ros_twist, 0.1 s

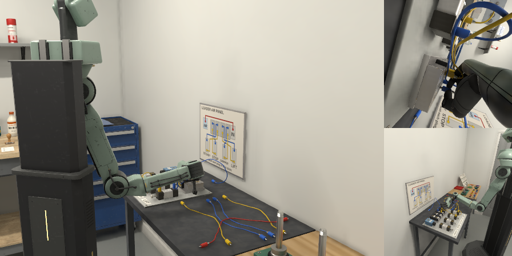R 546 -329 67, 91 -24 -35, 26 97 1, 0, tips 21 42 129, 24 68 132, 8 54 76, -14 52 67. Base. Camera -1187 -768 651, 95 24 -19, 25 -97 0

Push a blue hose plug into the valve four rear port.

twist: {linear: {x: 0.000, y: 0.000, z: 0.000}, angular: {x: 0.00, y: 0.00, z: 0.00}}
gripper: {position: 0.000}
thumb: {thumb_x: 0.004, thumb_y: 0.031, thumb_z: -0.010}
index: {index_x: 0.004, index_y: -0.021, index_z: -0.019}
middle: {middle_x: 0.000, middle_y: 0.000, middle_z: 0.000}
ring: {ring_x: 0.000, ring_y: 0.000, ring_z: 0.000}
cmd_vel: {linear: {x: 0.000, y: 0.000}, angular: {z: 0.00}}
